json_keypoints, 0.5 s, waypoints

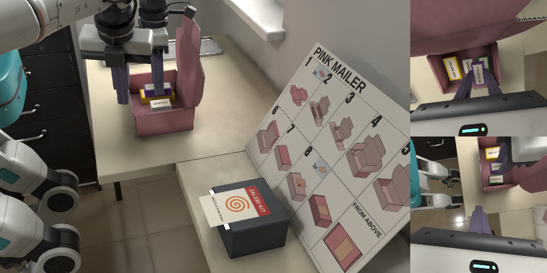R 370 -211 172, 0 28 -96, 96 -26 -7, 0. L 468 -62 105, 0 1 -100, -6 -100 -1, 35. Base. Camera 337 -970 607, 22 78 -59, 96 -27 1
{"right": {"points": [369.9, -244.6, 286.9, 360.4, -208.6, 172.4, 379.6, -213.8, 170.9]}, "left": {"points": [468.6, -63.4, 224.9, 466.5, -89.0, 104.6, 469.7, -34.6, 105.3]}, "base": [0.0, 0.0, 0.000]}

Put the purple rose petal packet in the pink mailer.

{"right": {"points": [369.9, -244.4, 286.9, 360.4, -208.3, 172.4, 379.7, -213.5, 170.9]}, "left": {"points": [468.1, -78.7, 167.5, 467.4, -112.2, 47.3, 468.3, -43.7, 47.7]}}
